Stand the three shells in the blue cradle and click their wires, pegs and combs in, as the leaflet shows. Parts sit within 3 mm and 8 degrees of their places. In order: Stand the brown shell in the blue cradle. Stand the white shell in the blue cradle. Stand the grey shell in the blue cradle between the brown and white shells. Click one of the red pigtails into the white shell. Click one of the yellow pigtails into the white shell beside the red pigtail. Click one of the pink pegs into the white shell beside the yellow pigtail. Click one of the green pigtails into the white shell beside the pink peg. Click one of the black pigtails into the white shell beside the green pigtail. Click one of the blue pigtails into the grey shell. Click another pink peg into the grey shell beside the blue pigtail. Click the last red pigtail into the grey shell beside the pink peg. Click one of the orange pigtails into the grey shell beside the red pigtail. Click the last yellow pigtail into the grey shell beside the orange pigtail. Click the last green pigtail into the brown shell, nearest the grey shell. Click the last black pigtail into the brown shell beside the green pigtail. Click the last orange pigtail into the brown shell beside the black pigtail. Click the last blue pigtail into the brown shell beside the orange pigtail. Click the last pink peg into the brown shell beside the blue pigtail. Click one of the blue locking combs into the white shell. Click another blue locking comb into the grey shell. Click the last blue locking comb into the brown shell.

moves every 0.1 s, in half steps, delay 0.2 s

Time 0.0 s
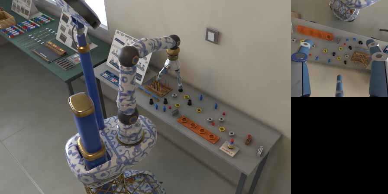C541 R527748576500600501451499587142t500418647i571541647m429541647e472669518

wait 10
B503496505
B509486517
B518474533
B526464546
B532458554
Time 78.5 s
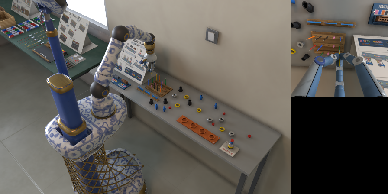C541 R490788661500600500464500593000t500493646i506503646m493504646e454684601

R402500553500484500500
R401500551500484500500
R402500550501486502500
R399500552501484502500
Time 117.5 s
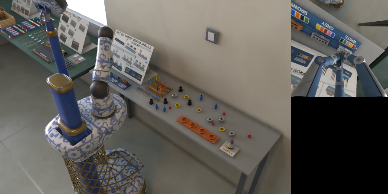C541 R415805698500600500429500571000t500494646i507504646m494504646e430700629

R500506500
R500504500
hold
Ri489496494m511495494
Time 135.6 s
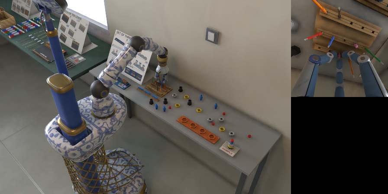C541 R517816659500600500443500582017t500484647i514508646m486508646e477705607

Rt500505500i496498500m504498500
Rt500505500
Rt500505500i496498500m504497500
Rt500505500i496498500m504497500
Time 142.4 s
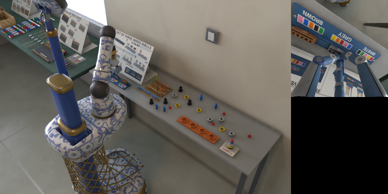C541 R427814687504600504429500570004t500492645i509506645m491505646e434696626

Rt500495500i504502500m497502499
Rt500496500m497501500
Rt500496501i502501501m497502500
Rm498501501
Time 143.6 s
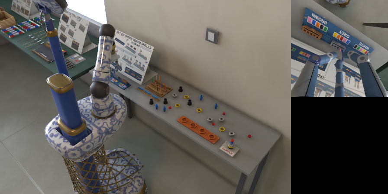C541 R427799686504600504429500571015t500484646i513508647m486507646e435688617

R591490455498510501500t500500501i501501501m499501501
R599500452497512502500t500502499i497498499m503498499
R601500450498512501500t500499501i502501501m498501501
R601500448498510501500
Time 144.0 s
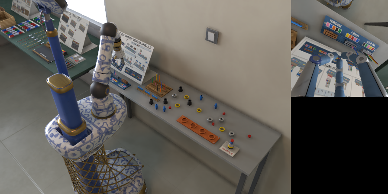C541 R444793678503600503434500575011t500486646i511506646m489506646e442684609

R599500449498510501500m498501501
R601500450498512501500
R601500450497512500500
R599500449497510500500
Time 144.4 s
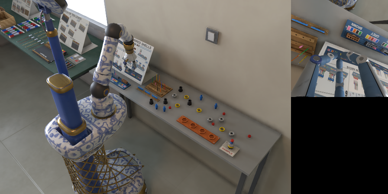C541 R466793667502600502440499580013t500486647i512507646m488507646e449682602

R601500448498510501500
R602500449498510501500
R601500450498512501500e533510487
R599500452500512500500
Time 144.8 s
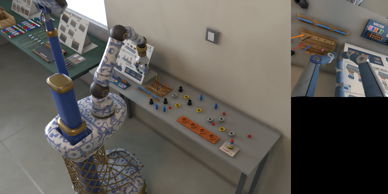C541 R488793656501600501447500585013t500485647i513507646m487507646e457684597

R601500450500510500500
R596504451500510500500
R581512458497510500500
R552522473
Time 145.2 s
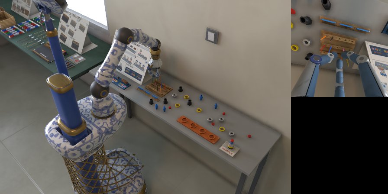C541 R510793646500600501454499589013t500485647i513507646m487507646e466687594

R524528489
R506520498
hold
hold
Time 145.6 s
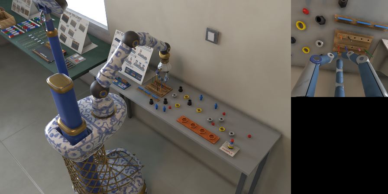C541 R520798641500600500457500590013t500485647i513507646m487507646e471691594

hold
hold
R500514497
R499530496
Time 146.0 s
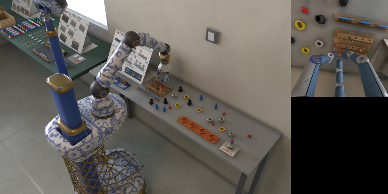C541 R520798641500600500457500590013t500485647i513507646m487507646e470691594

R500546497
R500554500
R501548502
R500534500
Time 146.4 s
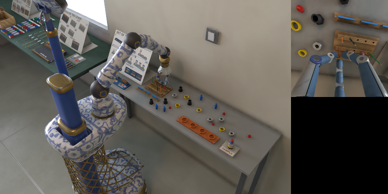C541 R520808640500600499457500590013t500485647i513507646m487507646e474695597

R500516500
hold
R500500500
Rt500503500i498499500m502499500
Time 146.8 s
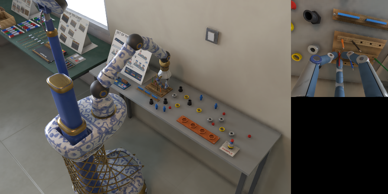C541 R520812640500600500457500590013t500485647i513507646m487507646e475697598

Rt500505500i496498500m504498500
Rt500506500
Rt500505500i496498500m504498500
Rt500505500i496498500m504498500
Rt500505500i496498500m504498500
Rt500502499i499499499m501499499
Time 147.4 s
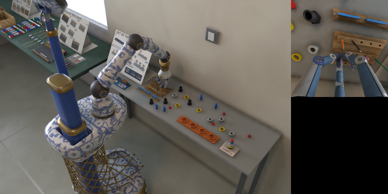C541 R520812640500600500457500590003t500492647i509505647m491505647e475697598

Rt500504497i495497496m506497496
Rt500507495i490494493m510494493
Rt500508495i489493493m511493493
Rm510494494
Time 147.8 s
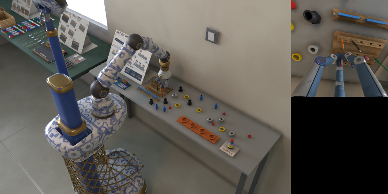C541 R520812640500600500457500590000t500493647i508505646m493505646e475697598

hold
Ri490495494
Rm510495494
hold
R500496500
R500484500
R500466500
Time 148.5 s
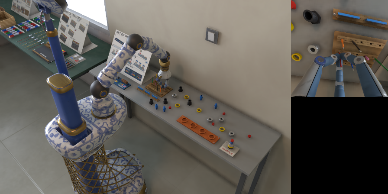C541 R520812640500600500457501590000t500494646i507504646m493504646e475697598

R500444500
R497426500
R486416505
R471420515501498502500
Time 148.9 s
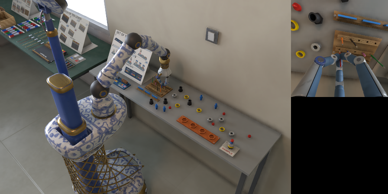C541 R520803641500600500457500590000t500494646i507504646m493504646e471691595

R444446528501494502500
R419474539498490501500
R407490546498490501500
R405496548500490500500
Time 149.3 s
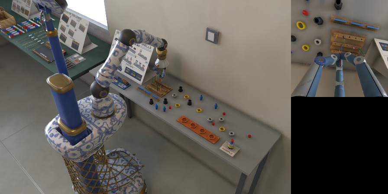C541 R511789645500600501454500589000t500494646i507504646m493504646e462684593

R406500545500488500500
R405500548500488503500
R404500549500490503500i489496494m511496494
R405500548500490500500
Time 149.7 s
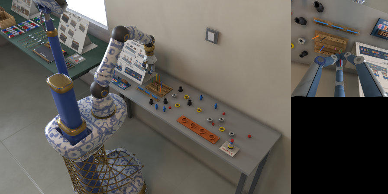C541 R490789655501600500447500585000t500494646i507504646m493504646e454682597

R404500546500490500500
R404500546501490502500
R407500546501488502500
R405500548501488502500
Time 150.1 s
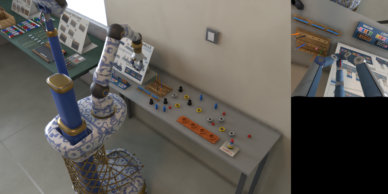C541 R469789665500600500441500581000t500494646i507504646m493504646e447681601

R405500548500490500500
R405498548500490500500
R404500546501490502500
R409504545501490502500
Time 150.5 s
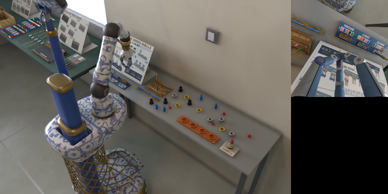C541 R449789675500600500435500576000t500494646i507504646m493504646e441683608

R427524536500492500500
R447544526501494502500
R473556514501496502500
R492556503
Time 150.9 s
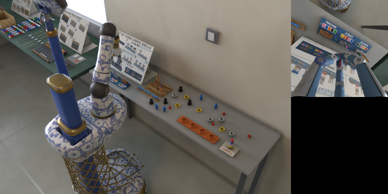C541 R431792684500600499430501571000t500494646i507504646m493504646e437688616

R500548500
R500534500
R502518499
hold
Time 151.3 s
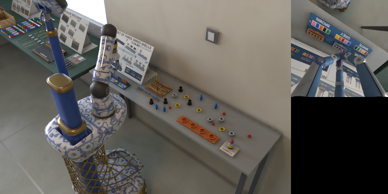C541 R429804685500600499429500570000t500494646i507504646m493504646e437692621

hold
hold
hold
R499500498501500504500
R499502498502500509500
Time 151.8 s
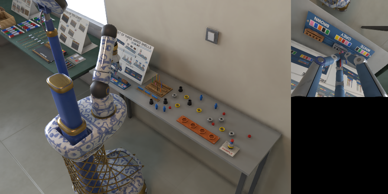C541 R429805685500600500429500570000t500494646i507504646m493504646e437692621

R500504500
R502506503
R500508503
R500508500
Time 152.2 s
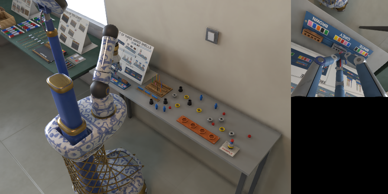C541 R429805685496600501429497570000t500495646i507504646m493504646e439693621

Rt500506497
R502508499
hold
hold
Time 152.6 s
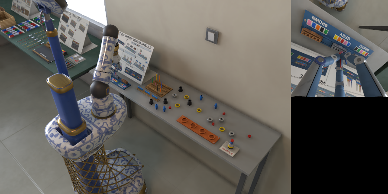C541 R429806685496600501429496570000t500495646i507504646m493504646e439693621

R499500498
R499492498
R499492498
hold
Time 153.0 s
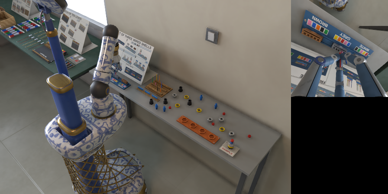C541 R429805685496600501429497570000t500494646i507504646m493504646e439692621

hold
hold
hold
R502502499501500494500
R503504498500500490500
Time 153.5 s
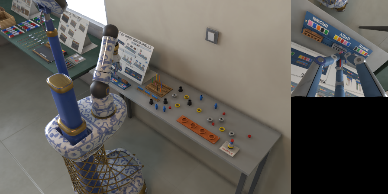C541 R429805685496600501429497570000t500494646i507504646m493504646e439692621

R503504500
R501506502500500497500
R501508502
R500508500
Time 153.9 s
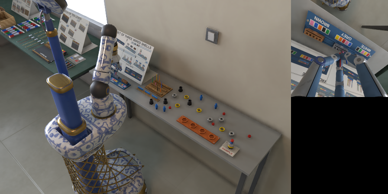C541 R429806685500600501429500570000t500494646i507504646m493504646e437692621

hold
hold
hold
R500508500
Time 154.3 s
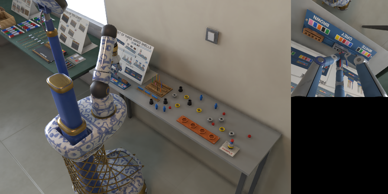C541 R429807685501600501429500570000t500494646i507504646m493504646e437693622

R497518500
R497520500
R499516498t500506497m512496493
R499514498
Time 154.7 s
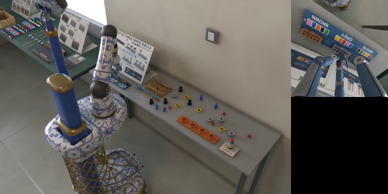C541 R429810685501600501429500570000t500494646i507504646m493504646e437694623

R500520500
hold
Rt500508496i490494495m509494495
hold
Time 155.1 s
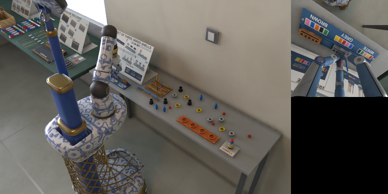C541 R429810685501600501429500571000t500494646i507504645m494504645e437694624

hold
R500512500t500504498i495497497m505498497
R500508500t500499500i499500500m501501500
Ri501501500m500501500
Rt500498500i501501500m499501500
Rt500498500i502501500m498501500
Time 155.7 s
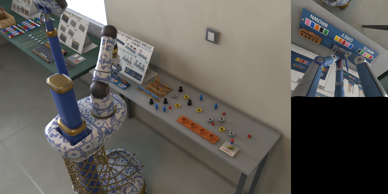C541 R429811685501600501429500571001t500492646i508504646m492504645e437695624

Rt500498500i502501500m498502500
Rt500497500i503502500m497502500
Rm498502500
Rt500496500i501501500
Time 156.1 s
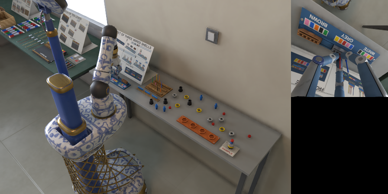C541 R429812685501600501429500570006t500490646i510506646m491505645e437695624

Ri500500501m499501501
R500496500i500500501
R500480500m499500501
R500462500
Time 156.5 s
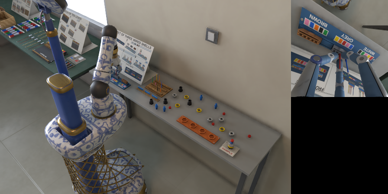C541 R429811685501600501429500570012t500486646i512507646m488507646e437695624

R500440497m499500500
R505424496500502500500
R527432479500506500500
R554452461500508500500
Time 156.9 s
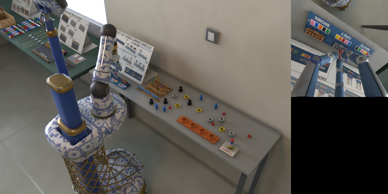C541 R429799685501600501429500571012t500486646i512507647m488507646e437689618

R575476447498512501500
R586492439498514501500
R588500435498516501500
R590500436497516500500
